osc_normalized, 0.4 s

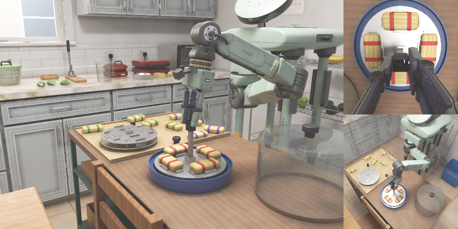R 715 258 173, 18 0 -98, -2 -100 0, 22. Base. Camera 1238 951 417, -53 -81 -26, -84 55 0

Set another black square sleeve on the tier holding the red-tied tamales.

[0.001, 0.000, -0.371, 0.000, 0.000, 0.000, 0.74, 0.000, 0.000, 0.000]
